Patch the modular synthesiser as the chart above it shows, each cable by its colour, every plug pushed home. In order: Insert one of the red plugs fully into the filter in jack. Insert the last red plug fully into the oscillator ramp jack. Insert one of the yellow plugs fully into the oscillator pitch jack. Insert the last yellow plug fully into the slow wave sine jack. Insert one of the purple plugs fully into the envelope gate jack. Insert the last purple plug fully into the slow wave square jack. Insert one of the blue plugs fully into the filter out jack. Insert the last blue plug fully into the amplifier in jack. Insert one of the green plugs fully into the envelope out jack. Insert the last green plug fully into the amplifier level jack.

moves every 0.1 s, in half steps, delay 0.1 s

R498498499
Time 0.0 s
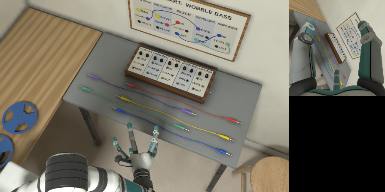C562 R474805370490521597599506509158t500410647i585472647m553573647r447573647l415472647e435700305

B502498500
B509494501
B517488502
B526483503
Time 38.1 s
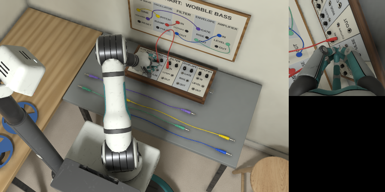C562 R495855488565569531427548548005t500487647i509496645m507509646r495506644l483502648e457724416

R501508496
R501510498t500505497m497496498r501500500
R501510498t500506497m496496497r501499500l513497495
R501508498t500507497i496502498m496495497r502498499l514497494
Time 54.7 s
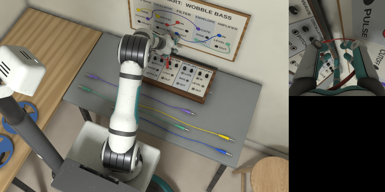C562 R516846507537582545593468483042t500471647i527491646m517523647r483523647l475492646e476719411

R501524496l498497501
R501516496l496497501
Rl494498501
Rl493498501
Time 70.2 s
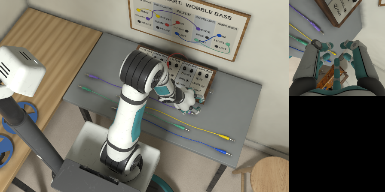C562 R538840424553582521577464448042t500471647i527491647m517523647r483524647l473491647e482695376

hold
hold
hold
hold
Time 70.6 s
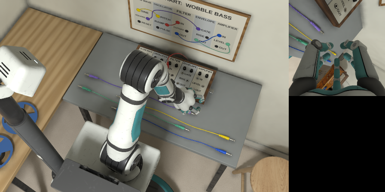C562 R538840424553582521577463448042t500471647i527491647m517523647r483524647l473491647e482695376

hold
hold
hold
hold
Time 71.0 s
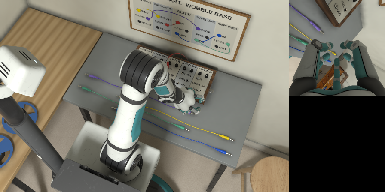C562 R537840424553582521577463448042t500471647i527491647m517523647r483524647l473491647e482695376

hold
hold
hold
hold
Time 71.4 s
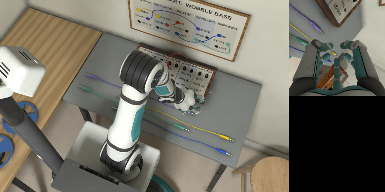C562 R538840424553582521577463448042t500471647i527491647m517523647r483524647l473491647e482695376

hold
R502486509504494495500
R504472522505484489500t500497500i503499500m502503500r498503500l496499500
R503462538510472482500t500493500i507498500m504506500r496505500l493498500
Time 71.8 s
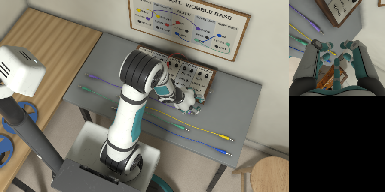C562 R538839425554581522577463449042t500471647i527491647m517523647r483524647l473491647e482695376

R500460556515462477500t500490500i510497500m506508500r494508500l490497500
R494466569519458478500t500489500i511496500m507509500r493509500l489496500
R489478574520456483500t500490500i510497500m506508500r494509500l490497500
R485486577520456489500r496506500
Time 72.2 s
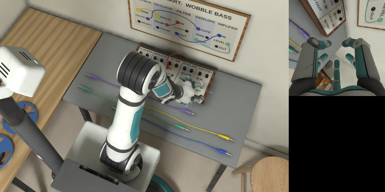C562 R538831437557570544582455465060t500461647i536488647m522531647r478531647l464488647e480694375

R485492577522458496500
R485496577525456501500
R485500579524454505500
R485504579522452509500
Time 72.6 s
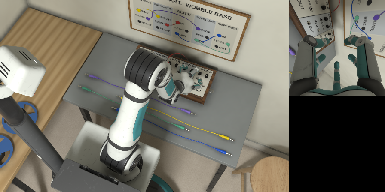C562 R534829455542558570588455485074t500455647i542486647m526536647r474536647l457487647e486698380

R484508576521450513500
R485514573519448514500
R485518571516448515500
R486520567512448514500
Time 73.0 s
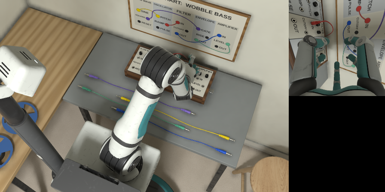C562 R529831473509548587592462512074t500455647i543486647m526536647r474537647l457486647e498707387

R486522562507448511500
R489520551505454506500
R491516539501462502500
R493510523500476500500
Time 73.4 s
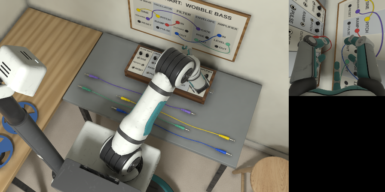C562 R525836486473542586585468542074t500455647i543486647m526536647r474537647l457486647e508720395

R497504512500488500500
R499500504502494501500
hold
hold
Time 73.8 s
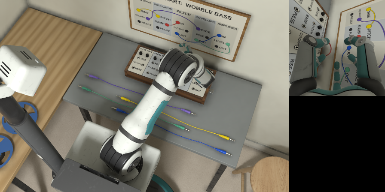C562 R524837490462542582579468553074t500455647i543486647m526536647r474537647l457486647e510725397

hold
R492502506501500498500
R485508514
R478514525
